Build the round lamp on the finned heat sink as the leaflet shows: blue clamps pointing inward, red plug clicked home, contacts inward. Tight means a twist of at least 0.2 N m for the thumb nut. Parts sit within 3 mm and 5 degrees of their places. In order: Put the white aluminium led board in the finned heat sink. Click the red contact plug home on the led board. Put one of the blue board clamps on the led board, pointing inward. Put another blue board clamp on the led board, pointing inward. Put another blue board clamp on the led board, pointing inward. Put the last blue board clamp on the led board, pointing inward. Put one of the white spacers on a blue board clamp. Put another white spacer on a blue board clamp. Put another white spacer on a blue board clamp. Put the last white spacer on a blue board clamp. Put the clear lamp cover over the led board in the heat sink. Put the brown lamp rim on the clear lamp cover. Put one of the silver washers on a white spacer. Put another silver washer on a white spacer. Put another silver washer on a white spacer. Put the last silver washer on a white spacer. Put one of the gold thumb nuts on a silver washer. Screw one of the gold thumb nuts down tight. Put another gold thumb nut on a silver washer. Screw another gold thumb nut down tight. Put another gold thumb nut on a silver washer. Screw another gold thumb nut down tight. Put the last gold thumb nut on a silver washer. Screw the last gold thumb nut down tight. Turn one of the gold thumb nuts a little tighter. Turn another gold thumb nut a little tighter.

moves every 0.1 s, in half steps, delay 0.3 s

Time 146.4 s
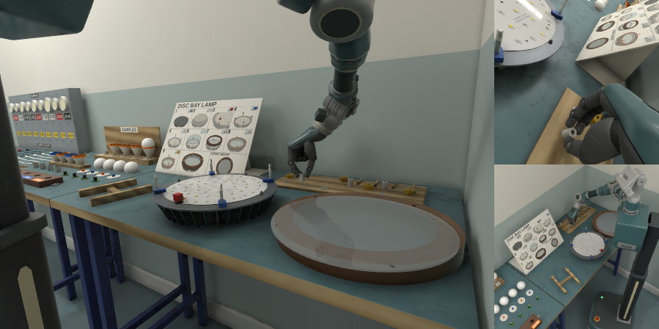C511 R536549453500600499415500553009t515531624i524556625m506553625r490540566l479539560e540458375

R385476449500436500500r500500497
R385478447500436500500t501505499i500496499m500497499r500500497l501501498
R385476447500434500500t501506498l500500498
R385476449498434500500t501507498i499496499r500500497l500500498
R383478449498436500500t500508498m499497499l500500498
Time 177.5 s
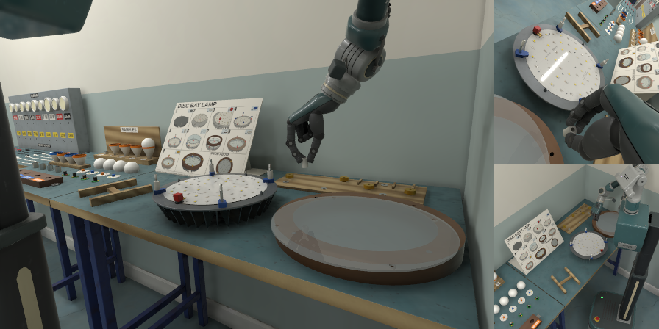C511 R524530402500600499407500536005t515537624i524558625m507556625r490543556l478542551e542423340

R383492443498420500500
R393492447500428500500t501509497m499496499
R409494456500438502500
R438506470498458502500
R467518484498478500500
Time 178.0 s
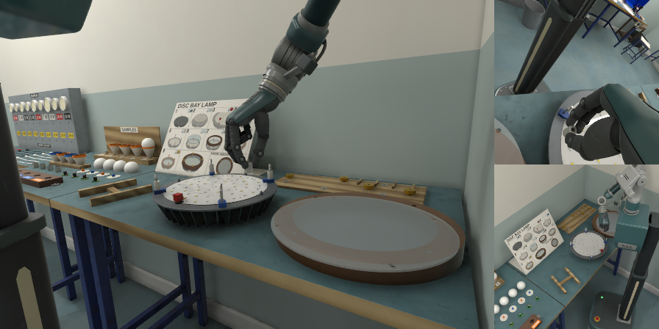C511 R494527387500600499406499465005t515537624i524558625m507556625r490543556l478542551e543427344

R486514493500492500500
R494506498500498500500
hold
hold
hold
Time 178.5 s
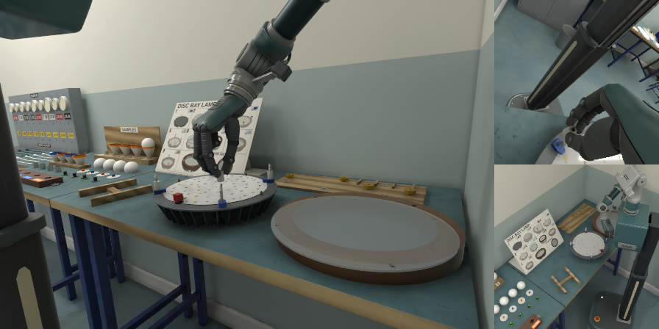C511 R485529382499600499416499446005t515537624i524558626m506556626r490543556l478542551e544434349

hold
hold
R500502500
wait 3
R495504512502500502500
R493508522
R495514518
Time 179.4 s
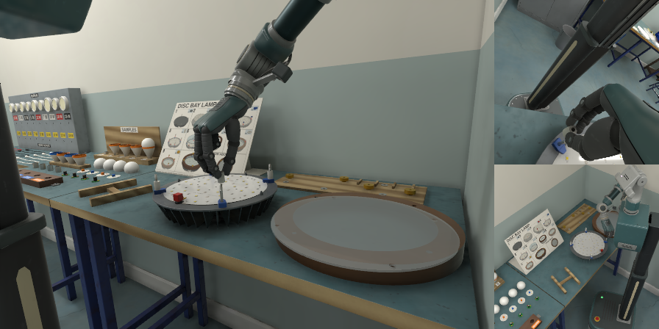C511 R485530382499600498416499446005t515537624i524558626m506556626r490543556l478542551e544434349

R498516508
hold
Rt500508498i499495498
R498500498
hold
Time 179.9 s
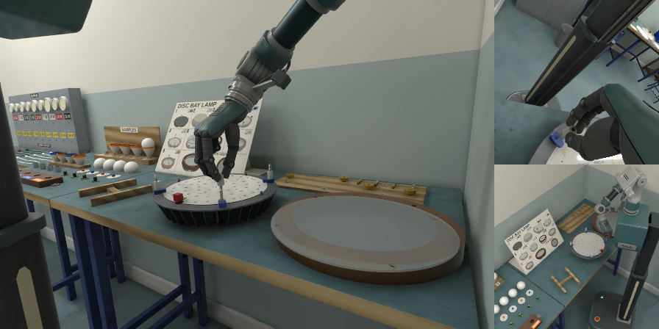C511 R485533386498600499416498446005t515537624i524558626m506556626r490543556l478542551e545438351

R498504500
R496518500
R496534500
R498540500502500500500
R498534500
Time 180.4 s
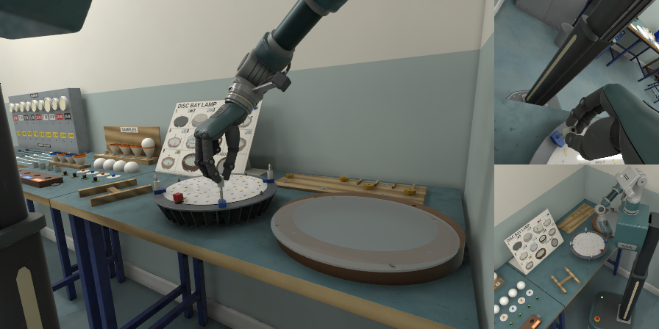C511 R485534386498600499416498446005t515537625i524557625m506556626r490543556l478542551e545439352

R498518498
hold
R498502500
hold
hold
